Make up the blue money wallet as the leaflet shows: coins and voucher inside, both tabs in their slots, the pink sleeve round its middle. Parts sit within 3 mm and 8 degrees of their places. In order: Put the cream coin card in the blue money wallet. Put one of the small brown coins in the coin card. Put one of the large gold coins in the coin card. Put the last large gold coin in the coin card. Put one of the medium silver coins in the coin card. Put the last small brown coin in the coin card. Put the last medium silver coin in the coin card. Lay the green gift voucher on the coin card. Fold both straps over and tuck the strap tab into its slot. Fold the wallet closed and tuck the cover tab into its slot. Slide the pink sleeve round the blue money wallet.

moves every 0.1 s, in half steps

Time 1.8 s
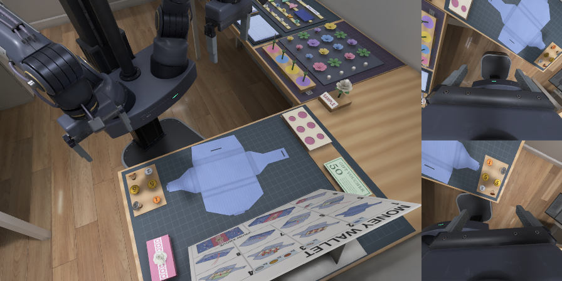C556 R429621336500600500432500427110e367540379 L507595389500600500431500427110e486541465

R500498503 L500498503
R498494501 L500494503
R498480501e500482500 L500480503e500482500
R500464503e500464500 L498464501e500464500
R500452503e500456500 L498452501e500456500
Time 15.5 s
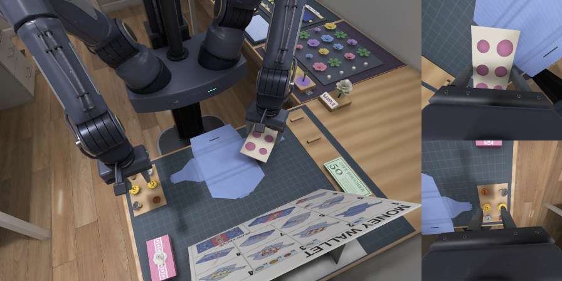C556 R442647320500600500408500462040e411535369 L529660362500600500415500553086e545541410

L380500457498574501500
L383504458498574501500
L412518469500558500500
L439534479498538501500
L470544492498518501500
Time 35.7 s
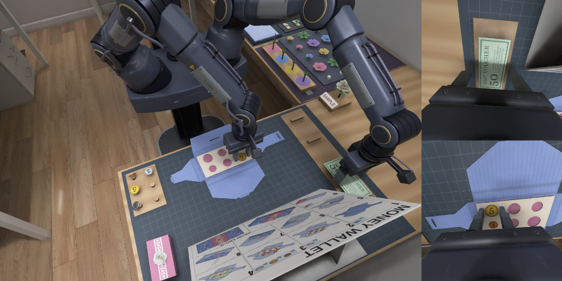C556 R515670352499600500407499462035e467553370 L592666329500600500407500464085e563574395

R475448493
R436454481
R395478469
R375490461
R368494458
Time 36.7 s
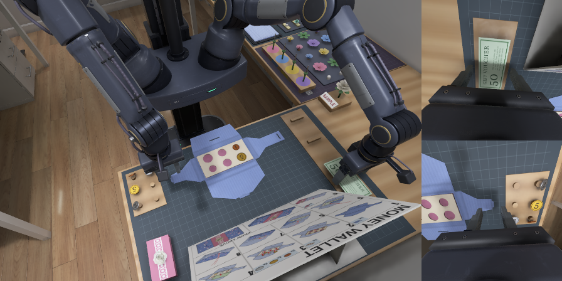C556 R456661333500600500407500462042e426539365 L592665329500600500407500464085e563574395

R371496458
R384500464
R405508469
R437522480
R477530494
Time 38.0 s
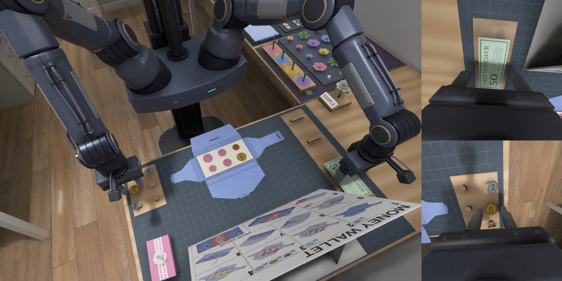C556 R431667325500600500407500462042e411542362 L592665329500600500407500464085e563574395

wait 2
R498498501
hold
R498502501
R500510503
R500512503500500500486
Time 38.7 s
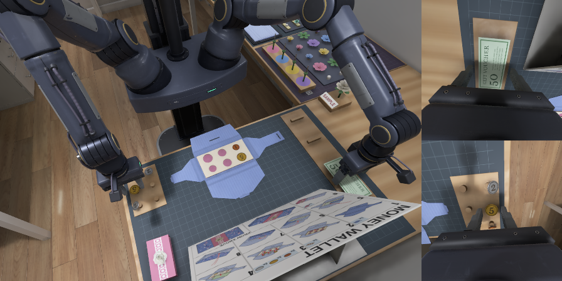C556 R431667325500600500407500462042e411542361 L592665329500600500407500464085e563574395

hold
R498502501
hold
hold
R500498503499500498496
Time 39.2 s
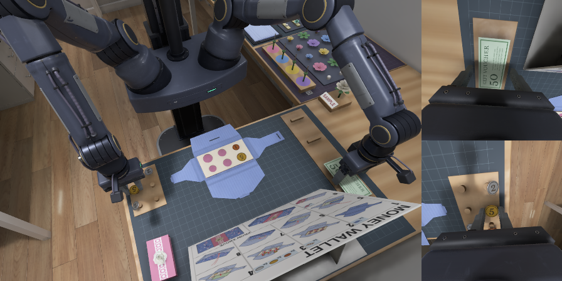C556 R431669325500600500407500462030e411543360 L592665329500600500407500464085e563574395

hold
R500498500500500500500
hold
hold
R500498503
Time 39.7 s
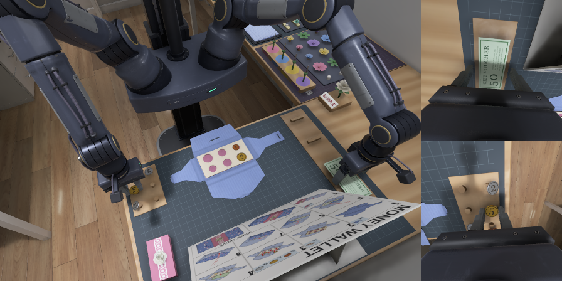C556 R431669325500600500407500462030e411543360 L592665329500600500407500464085e563574395

R503486505
R509464506
R534458518
R572472537
R600490552e553490507
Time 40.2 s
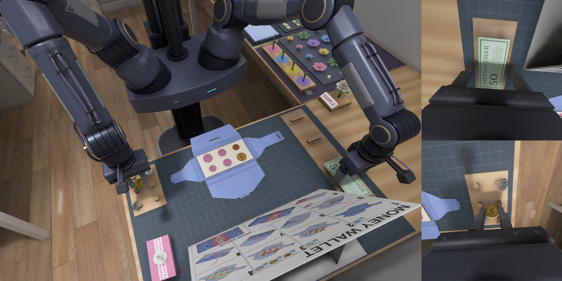C556 R439662329500600500407500462030e414538365 L592665329500600500407500464085e563574395

R611498557
R609498555
R613498557
R613500557
R611500557
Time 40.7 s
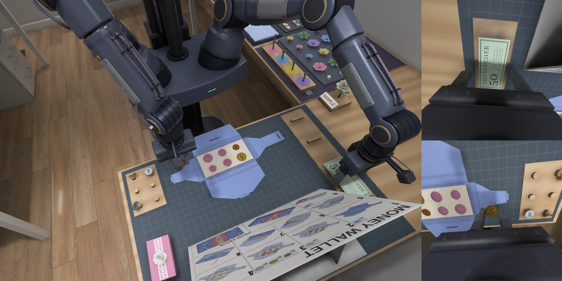C556 R470662344500600500407500462030e435538368 L592665329500600500407500464085e563574395

R593506550
R574516539
R543528523
R520534511
R503528505
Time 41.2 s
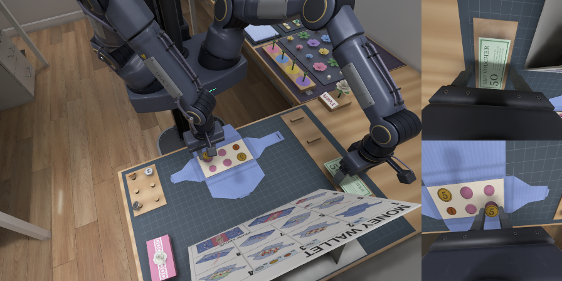C556 R487668352500600500407500462030e450542369 L592665329500600500407500464085e563574395

R498512501
hold
hold
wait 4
R497500500
hold
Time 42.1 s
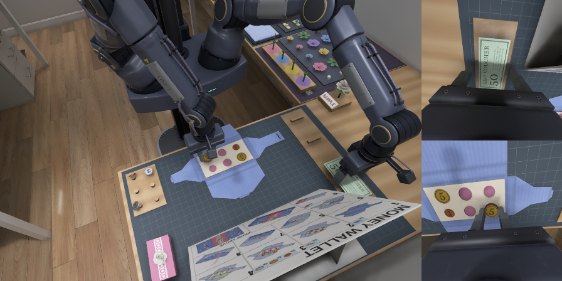C556 R487670352500600500407500462030e451543369 L592665329500600500407500464085e563574395

hold
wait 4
R500502503
R501506502
hold
R498502501
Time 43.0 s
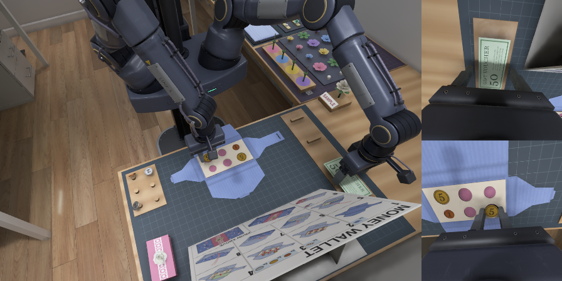C556 R487671352500600500407500462030e452544368 L592665329500600500407500464085e563574395

R498500501
hold
R498498501500500500510
R498498501500500500505
hold
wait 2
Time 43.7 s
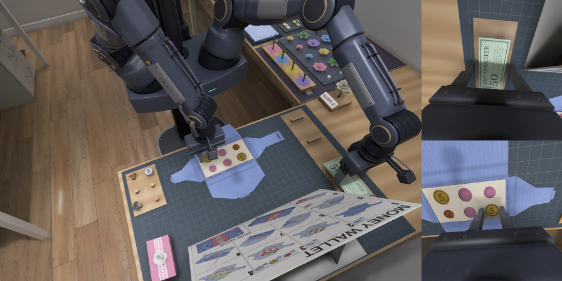C556 R487671352500600500407500462035e452544368 L592665329500600500407500464085e563574395

hold
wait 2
R493476500
R482454498500500500503
R449456489
R413474480
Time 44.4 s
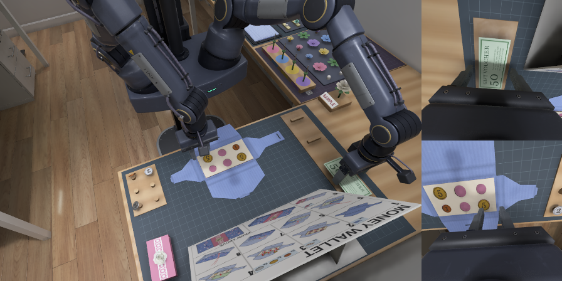C556 R480663350500600500407500462035e444539370 L592665330500600500407500464085e563574395

R391486474
R380492472
R380494472
R383496472
R398502476
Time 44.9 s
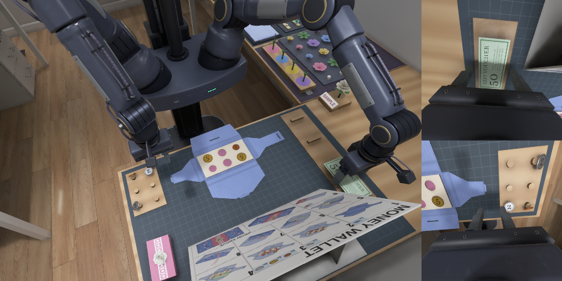C556 R448661342501600500407501462038e422535370 L592665329500600500407500464085e563574395

R421510482
R454522490
R481528497
R494520499
R498506501
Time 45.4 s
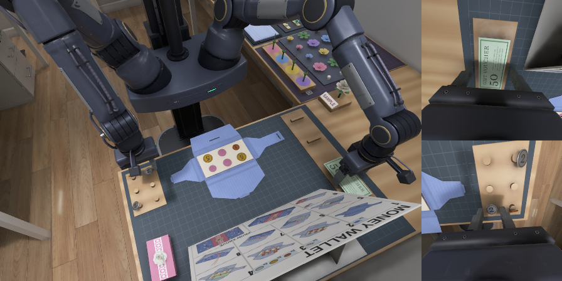C556 R440667340500600500407500462038e417537366 L592666329500600500407500464085e563574395

hold
hold
hold
hold
R501508502
R501516502500500500486
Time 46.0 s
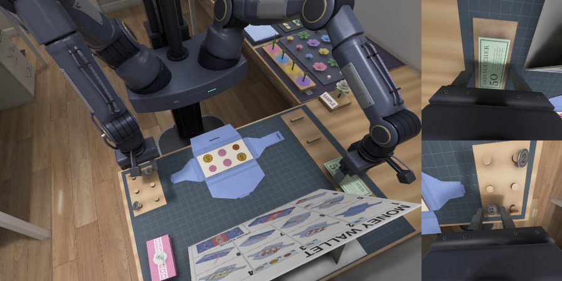C556 R440668340500600500407500462038e418538366 L592665329500600500407500464085e563574395

hold
R498504501
hold
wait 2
R501498502500500500496
hold
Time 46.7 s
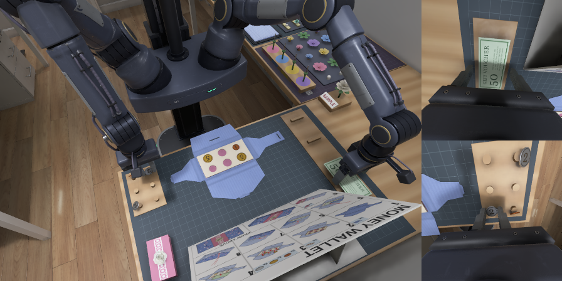C556 R440669340500600500407500462026e419539364 L592665329500600500407500464085e563574395

hold
hold
R507476503
R522456504
R560462509
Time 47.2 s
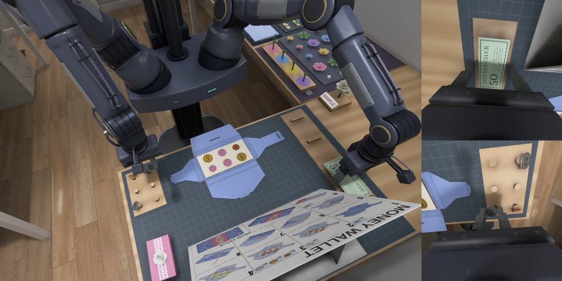C556 R444663340500600500407500462026e418536368 L592665329500600500407500464085e563574395

R598482512
R620494514e572512491
R624500516e575516492
R626500517e581520494
R622500517e579522498
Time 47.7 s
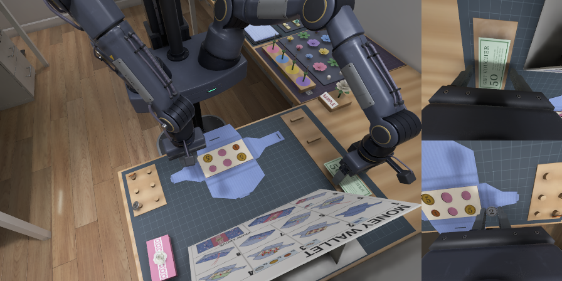C556 R477662344500600500407500462026e437538367 L592665329500600500407500464085e563574395

R624500516e579526501
R615502515e576530503
R594510512e564532501
R567522509e554534497
R533530506e536530492
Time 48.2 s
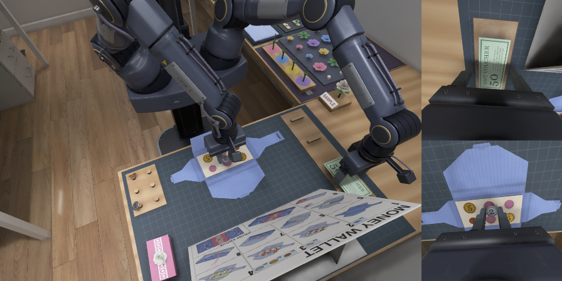C556 R503666347500600500407500462026e456546368 L592665329500600500407500464085e563574395

R512532504e524526488
R500522500
hold
hold
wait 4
R497502502
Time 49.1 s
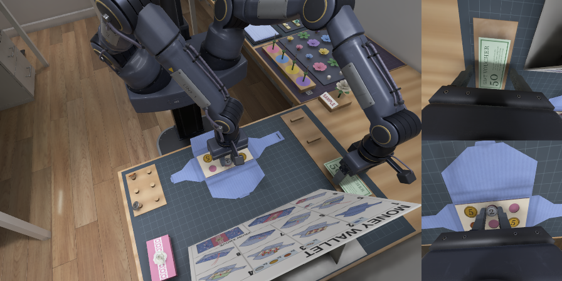C556 R504670347500600500407500462026e459549367 L592665329500600500407500464085e563574395

R497504502
R496504501
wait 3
R498498501500500500510
R498498501500500500505
hold
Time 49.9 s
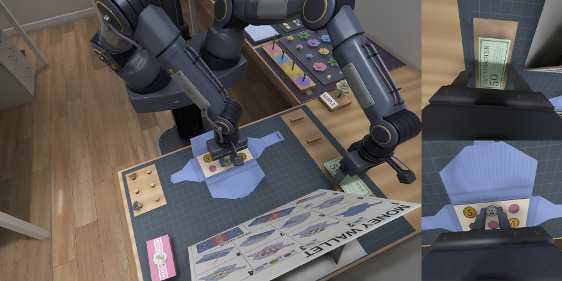C556 R503671347500600500407500462026e459550366 L592665329500600500407500464085e563574395

hold
hold
hold
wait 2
R491474501500500500503
R478452500496500498500
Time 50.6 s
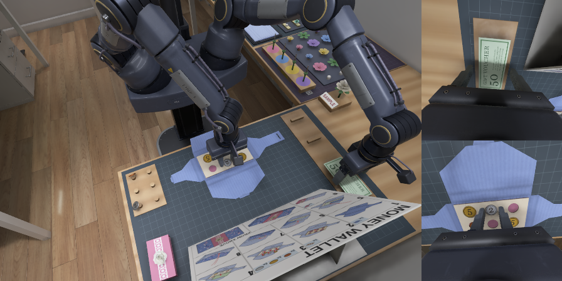C556 R503668347500600500407500462031e458548367 L592666329500600500407500464085e563574395

R443462499483498493500
R405482493471496486500
R387496491466494482500
R383502494466494482500
R388504497468494486500
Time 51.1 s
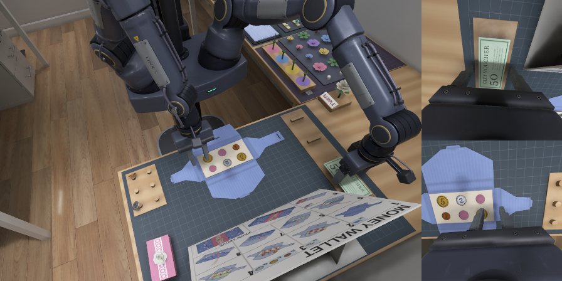C556 R479664345512596476409501459034e451535381 L592665329500600500407500464085e563574395

R391502498470494485500e571510556
R393500494469496483500e565534509
R390498489467496484500e527546444
R388498490465496485500e481558386
R387500491465496485500
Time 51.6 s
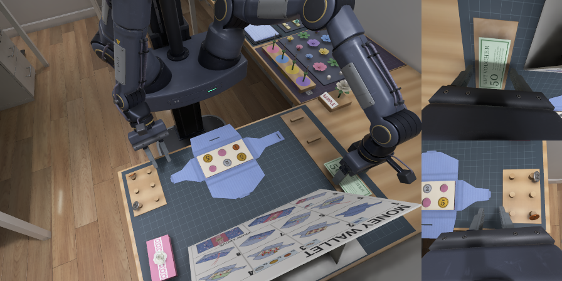C556 R449664344528582450411502454034e460543375 L592665329500600500407500464085e563574395

R397500492468494486500
R404500492470494485500
R414502489470496485500e387618384
R447512483479498488500e426586430
R485520479e477542474
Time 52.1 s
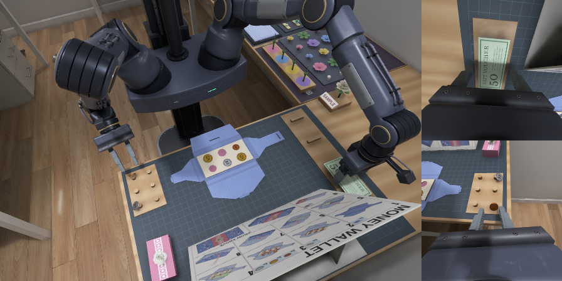C556 R425666341539563433413500450034e437570343 L592665329500600500407500464085e563574395

R503512483
hold
hold
R500500503
hold
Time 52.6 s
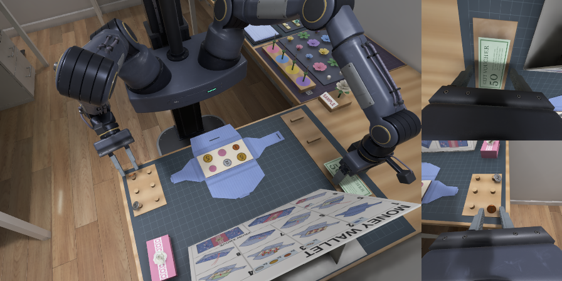C556 R426668339539562432413500450034e437572342 L592665329500600500407500464085e563574395

hold
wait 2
R504504492493500497500
R508508487489500495486
R506506491492502496500
hold
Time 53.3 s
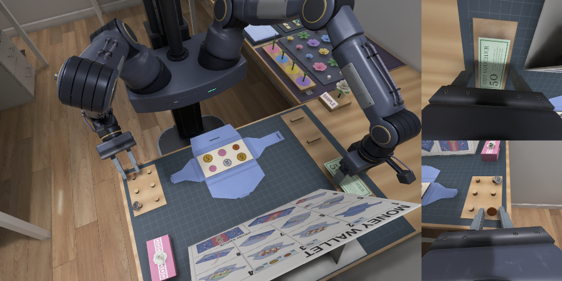C556 R427669337540558429413500451026e436576340 L592665329500600500407500464085e563574395

hold
R500500503500500500496
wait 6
R500500503
hold
hold
R502486520504500502500
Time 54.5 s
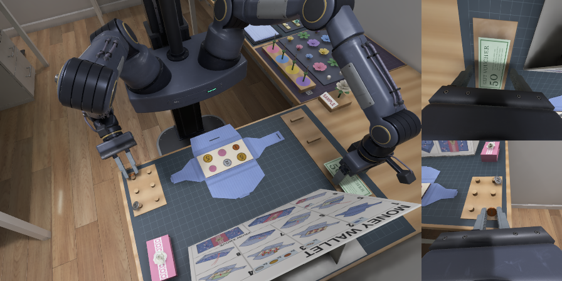C556 R427669337540558429413500451022e436576340 L592665329500600500407500464085e563574395

R510472535509500506500
R542476525518498512500e543400558
R575492509529498517500e574364602
R591496505534500518500e587364635
R597496503535502519500e569380647
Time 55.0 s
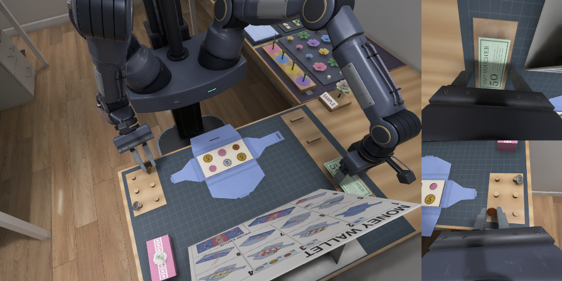C556 R444665342532577445413500450022e450550360 L592665329500600500407500464085e563574395

R596496504535500522500
R598496504537500521500
R600496503538500522500
R603496504539500524500
R606492502540500523500 L498498501
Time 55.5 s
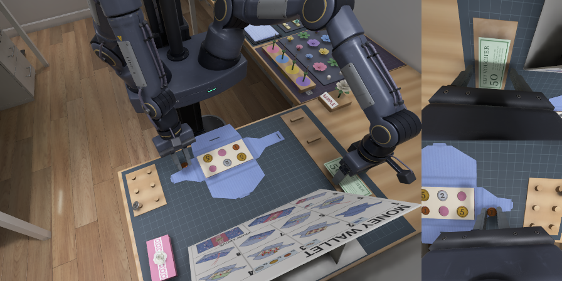C556 R473664342513596475413499451022e450534380 L592665329500600500407500464085e563574395

R604492503540500523500
R589502506537500521500
R569516508529498514500
R538530505516498506500
R511534502504500502500
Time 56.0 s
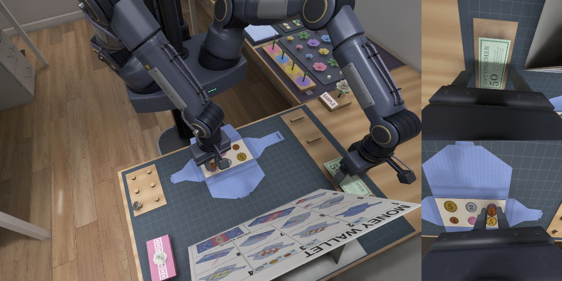C556 R492668342500600500413500450022e451545367 L592665329500600500407500464085e563574395

R498522501
hold
hold
hold
R498500501
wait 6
R498498501
R498496501
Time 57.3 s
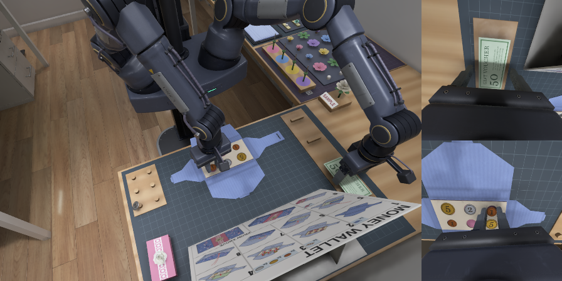C556 R492670342500600500413500450022e453547366 L592665329500600500407500464085e563574395

hold
hold
R498500501
R497502500
R497504500
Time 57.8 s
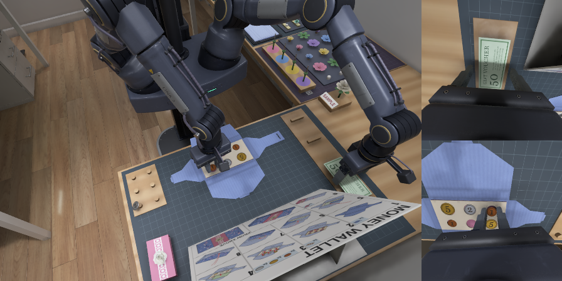C556 R492670342500600500413500450022e453547366 L592665329500600500407500464085e563574395

hold
R497500502
hold
R498500501
R498500501500500500510
R498498501500500500505
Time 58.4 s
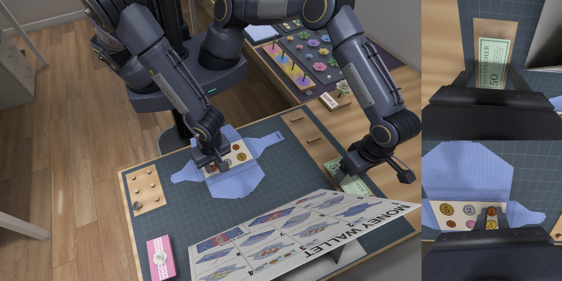C556 R491671342500600500413500450022e454547366 L592665329500600500407500464085e563574395

hold
hold
hold
hold
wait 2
R492474499502502499511
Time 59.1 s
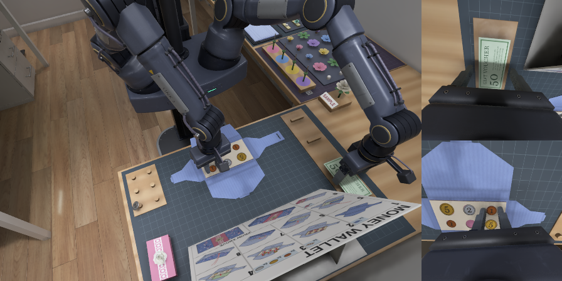C556 R491670342500600500413500451027e454547366 L592665329500600500407500464085e563574395

R484452494503506498500
R461460486509530496500
R440480476519554492500
R424494468524566488500
R416500464524572488500
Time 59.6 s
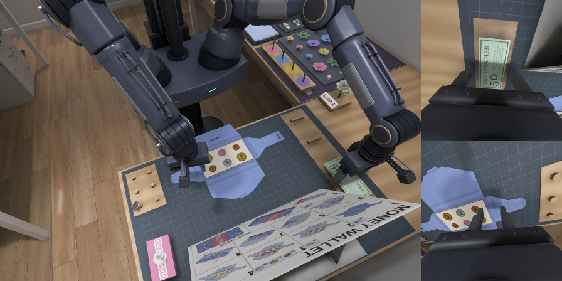C556 R477663336510599513401511492038e437543362 L592665329500600500407500464085e563574395

R419500464524570488500
R418500462524570488500
R418500462524570488500
R419500461524570488500
R420500459524572488500
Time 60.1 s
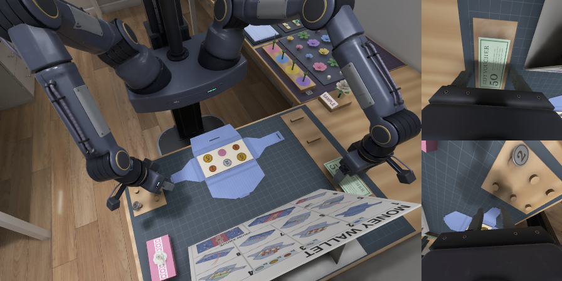C556 R454663325533592520421515559038e416546357 L592665329500600500407500464085e563574395

R416500456524572488500
R419498457524570488500
R419498457524572488500
R432502465522564490500
R445508470519554492500
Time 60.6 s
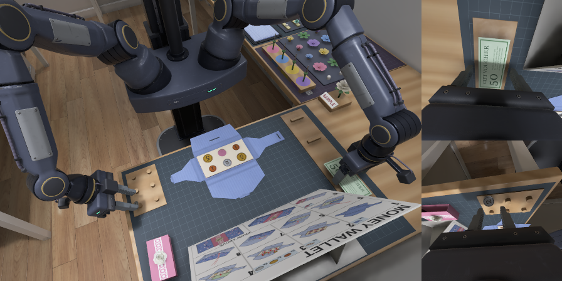C556 R433664313553584511475503597038e401551355 L592665329500600500407500464085e563574395

R476518483511532495500
R501528494503514498500
R508520501
hold
hold
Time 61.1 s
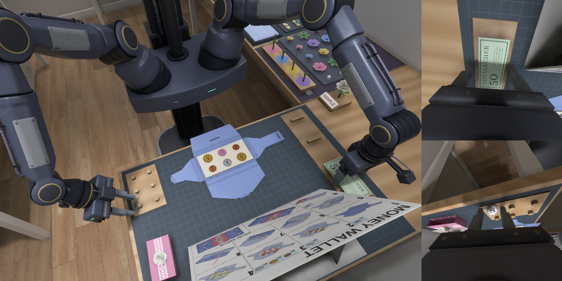C556 R433668312556582508485500599038e398555352 L592665329500600500407500464085e563574395

hold
hold
hold
R501498502
hold
R501498502
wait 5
R508506504501496502500
R512512506501494502486
